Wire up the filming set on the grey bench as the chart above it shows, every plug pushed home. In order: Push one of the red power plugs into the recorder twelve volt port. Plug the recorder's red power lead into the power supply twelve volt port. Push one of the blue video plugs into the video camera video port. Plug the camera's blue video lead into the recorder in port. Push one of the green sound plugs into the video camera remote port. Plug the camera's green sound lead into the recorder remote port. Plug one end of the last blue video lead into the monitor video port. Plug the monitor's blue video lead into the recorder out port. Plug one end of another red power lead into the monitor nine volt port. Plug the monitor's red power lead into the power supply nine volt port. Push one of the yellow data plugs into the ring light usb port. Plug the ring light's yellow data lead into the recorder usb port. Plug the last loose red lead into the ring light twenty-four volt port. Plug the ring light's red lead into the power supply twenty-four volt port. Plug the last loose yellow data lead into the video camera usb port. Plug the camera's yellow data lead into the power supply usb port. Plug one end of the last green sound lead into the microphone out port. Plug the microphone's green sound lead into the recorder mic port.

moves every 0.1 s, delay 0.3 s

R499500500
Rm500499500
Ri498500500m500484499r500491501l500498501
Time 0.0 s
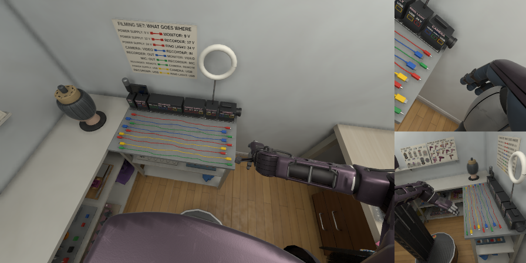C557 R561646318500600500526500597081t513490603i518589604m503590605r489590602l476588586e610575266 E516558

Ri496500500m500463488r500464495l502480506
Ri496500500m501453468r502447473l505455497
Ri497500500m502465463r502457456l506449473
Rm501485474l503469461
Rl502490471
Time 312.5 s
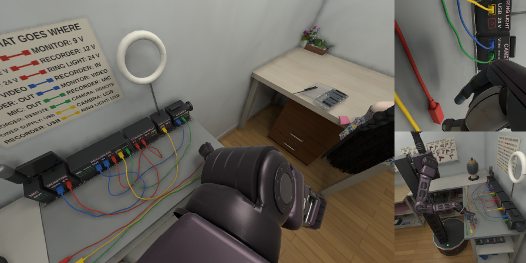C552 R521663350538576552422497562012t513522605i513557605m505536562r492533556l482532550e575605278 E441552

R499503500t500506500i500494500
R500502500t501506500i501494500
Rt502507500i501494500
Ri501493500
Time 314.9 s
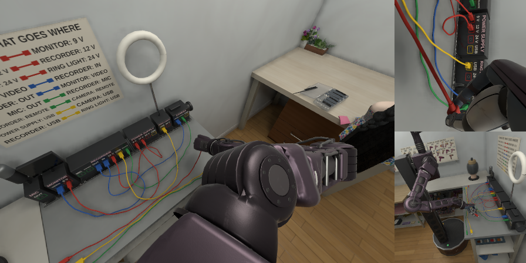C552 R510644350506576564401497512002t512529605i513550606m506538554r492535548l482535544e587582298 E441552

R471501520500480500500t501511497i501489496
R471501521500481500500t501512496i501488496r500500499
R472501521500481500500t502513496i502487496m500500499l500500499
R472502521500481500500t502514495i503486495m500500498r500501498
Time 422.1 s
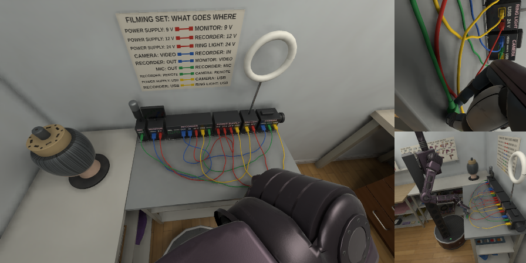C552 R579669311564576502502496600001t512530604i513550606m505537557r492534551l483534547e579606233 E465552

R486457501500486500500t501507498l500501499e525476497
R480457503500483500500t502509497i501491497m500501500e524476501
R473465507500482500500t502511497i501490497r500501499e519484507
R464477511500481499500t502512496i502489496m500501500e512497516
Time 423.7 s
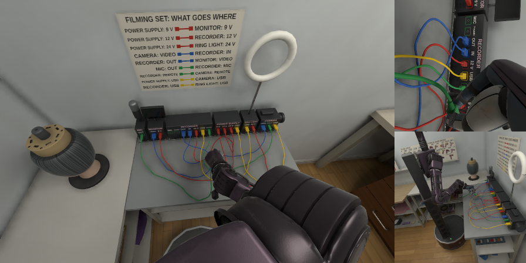C552 R525644332541576550425498566002t512529605i513548606m505538553r491536547l482535543e583610263 E465552

R451501522500481500500
R451501522499481500500
R451501522499481501500
R452501522499481501500
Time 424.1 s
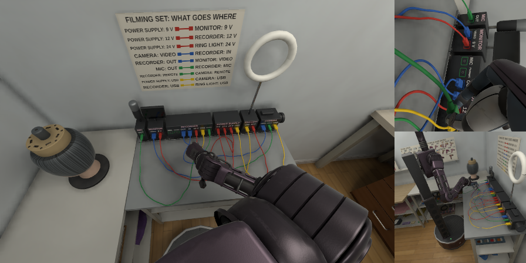C552 R507644340529576558412497547002t512529605i513548606m505538553r491536547l482535543e575613279 E465552

R455505523500481501500
R463512523500481501500
R475520523499482501500
R488525521499485501500
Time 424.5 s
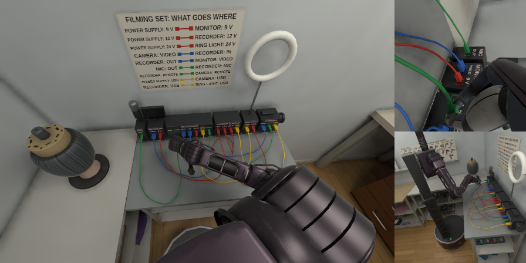C552 R483645350510576564402498518002t512529605i513548606m505538553r491536547l482535543e564612295 E465552

R496523518499489501500
R499516516500493501500
R500509512
Rt502512496i502488496
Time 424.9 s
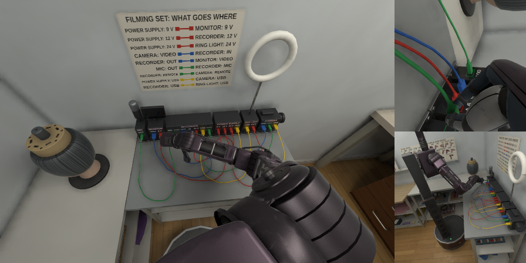C552 R472653359494576564400498493002t512529605i513548606m505538553r491536547l482535543e557607307 E465552

Rt501508498i501492498
R500500499t501507498i501493498m500499501r500499501l500499501
Rm500499502r500499502
Rl501499502
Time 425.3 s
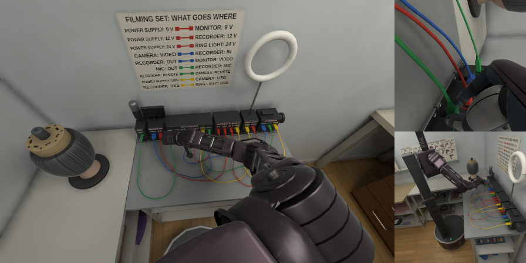C552 R471657364490576564401498487002t512529605i513548606m505538553r491536547l482535543e555604312 E465552

Rt502508498m500500502
R499499502498499501500
R499498506496499502500
R499498507
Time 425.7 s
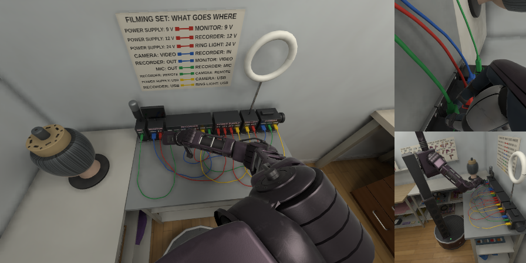C552 R471657364490576564401497487002t512529605i513549606m505537555r491535549l482534544e555604312 E465552

R499499505
R499499504
R500499503
R500499502
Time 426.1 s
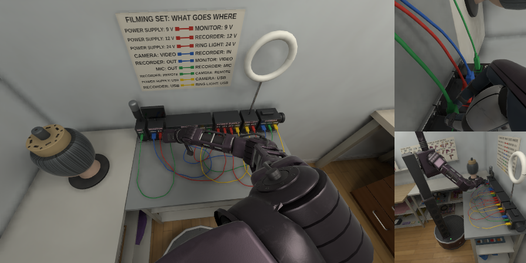C552 R471657366488578561401495486002t512529605i513549606m505537556r491535549l482534545e554601315 E465552

Rt500508497r500500501
Rt500509497i502491497
Rt500511496i502489496m500500499r500500499l500500499
Ri502488496m500500498r500501498
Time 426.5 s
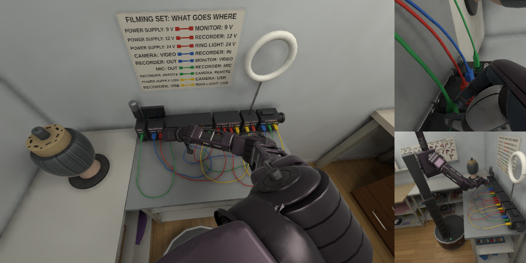C552 R471657368488579561401495486002t513529605i513549606m505537556r491535549l482534545e554600316 E465552

Rt501519493i503482492
R499500502t503528487i505473486
R500501503t503530485i506471484l500501499
R500500504m500500499r500500499
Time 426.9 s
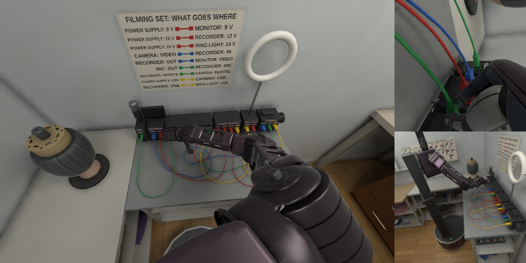C552 R471657368488579561401495486001t513529604i514548606m505537555r491535549l482534544e554600316 E465552

R500500505
R500500505t503529486
R500500504
R500499504
